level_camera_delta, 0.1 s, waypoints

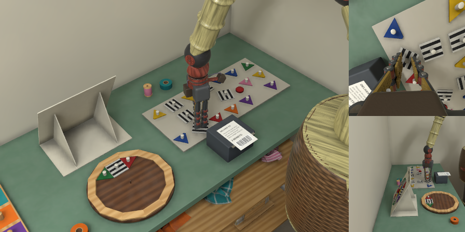R 37 1017 1067, 1 100 0, -31 0 95, 24. Camera 1066, -3 68 73, 100 5 0

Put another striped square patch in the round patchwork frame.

R500511500500500500483
